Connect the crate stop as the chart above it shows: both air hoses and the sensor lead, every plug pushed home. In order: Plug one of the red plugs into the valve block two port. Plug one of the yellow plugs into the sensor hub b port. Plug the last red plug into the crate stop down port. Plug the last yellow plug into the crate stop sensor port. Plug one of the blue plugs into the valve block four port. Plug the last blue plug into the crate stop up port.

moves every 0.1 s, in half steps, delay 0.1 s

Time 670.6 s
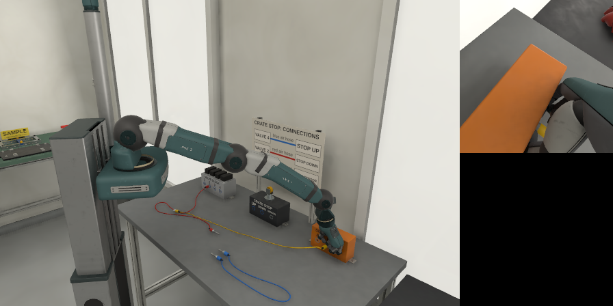C519 R596690520484585551557550435012t518527607i518563607m507545562e507590504

R496502494500502498500t500503499i500498500m500498511
R489502493501506490500t499505498i500496498m500499507
R485502489503508482500t499501500i500501500m500501505
R481502487505508480500m500500502
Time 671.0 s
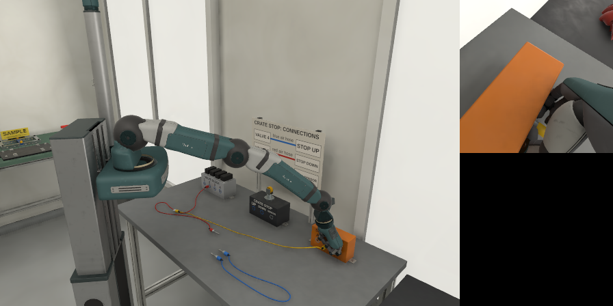C519 R595691519490585552558548434006t518531606i518561607m507543572e509579503

R481504487505508480500m500500502
R483504487505508480500
R483504487505508480500
R483504489505508482500
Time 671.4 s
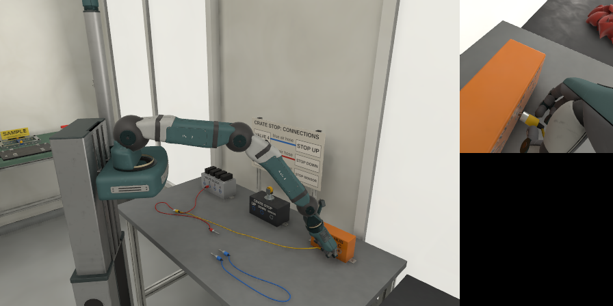C519 R591692516506584554561540431008t517530606i518564608m507543574e510570502

R487502491503506486500
R494502494501502492500
hold
hold
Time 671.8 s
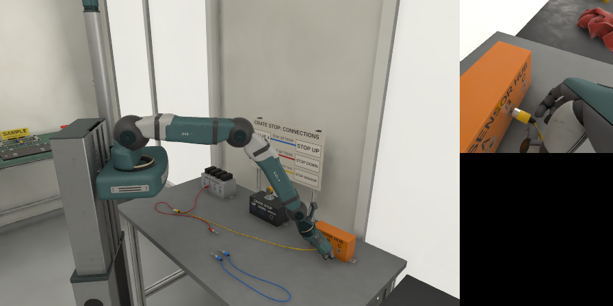C519 R590692515516582555562536430008t518530607i518564608m507543574e510568502

R500502502t500505499i500496500
Rt500505500
R500502502i500495500
Ri501495500
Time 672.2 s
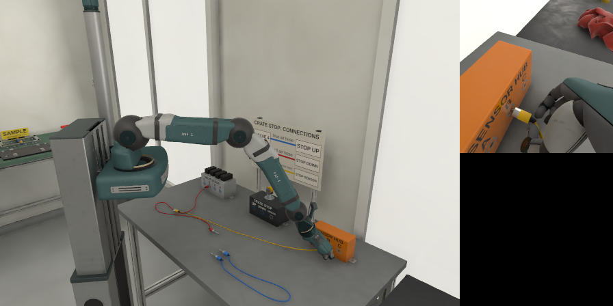C519 R590692515516582556562536430004t518533607i518560608m507543574e510569502

Rt500502500
R502500502i500499500
R509498507t500503500i500501500
R515496511500498500500t501504497i501494497m500500499
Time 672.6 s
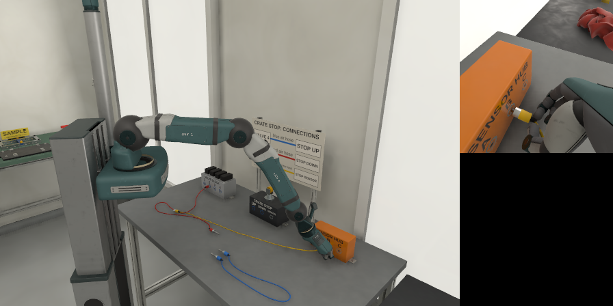C519 R590692515516582556562536430001t517535607i518558608m507543574e510569502

R515498511t501509494i502488494m500500497
R519494515t502511492i503486492
R519490515t501508495i502489495m500500497
R519488515500498498500t501507496m500500497
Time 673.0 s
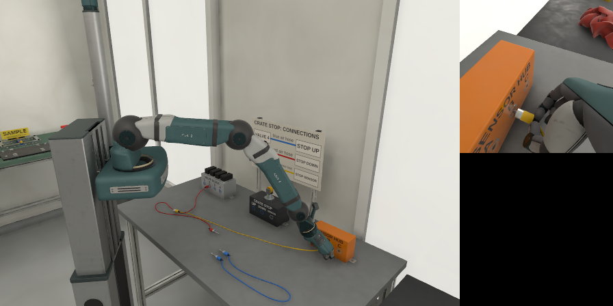C519 R591693516515582556562537430000t518537605i519557607m507543571e510570502

R517492517i502490496m500500497
R515496517m500500497
R515500511i502491496m500500497
R517500509t500506497i501492497m500500497
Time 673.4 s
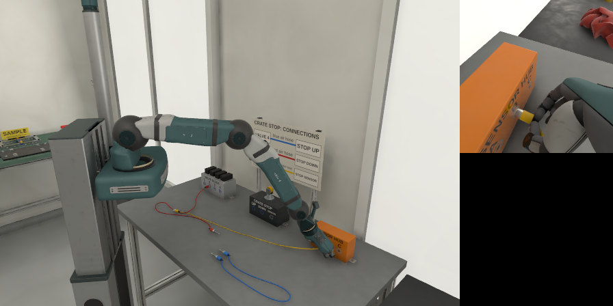C519 R591692516515581556562537430000t518536606i519556607m507543567e510570503

R519496509m500500497
R517494509
R510496505m500501498
R502500504t500506497
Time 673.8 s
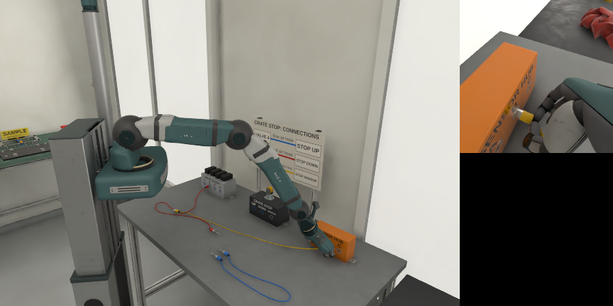C519 R591692516515582556562537431000t518536606i519556607m507543564e510570503

R500502504m500501499
R502502504t500505497i501493497
Ri501494498
R502502502500500500500t500505498
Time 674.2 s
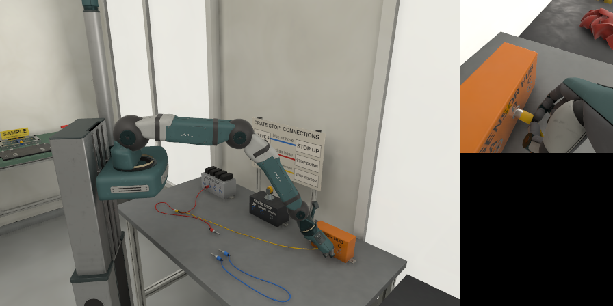C519 R591692516515582556562536431000t518536606i519556607m507545563e510570503

hold
hold
Rt500505498
R502502504t500502499i501498499m500500502
Rt499496500i499506500m500499506
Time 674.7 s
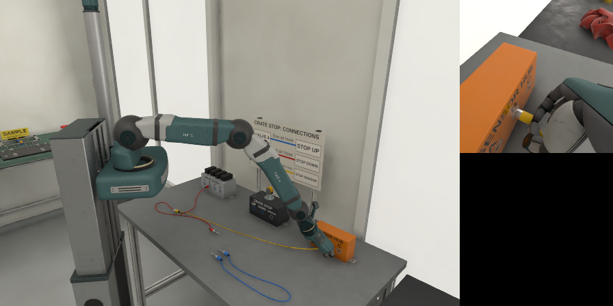C519 R591692516515582556562536430000t518536606i519555607m507545563e510570503

Rt499492501i498512500m500498508
Rt499490501i498513501m499500506
Rt499491501i498510501m499500506
Rt500496500i500504501
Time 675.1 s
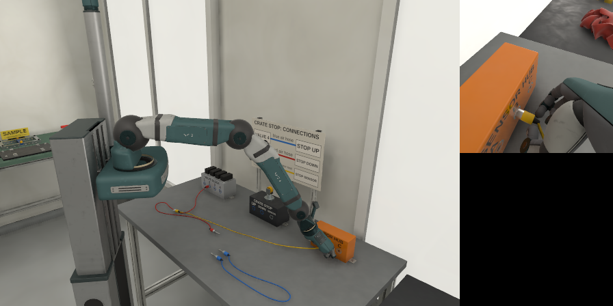C519 R592692517515582556562536431013t517527607i517567607m506543571e510570503

Ri500501500m500500503
hold
Ri500499500
R498500498
hold
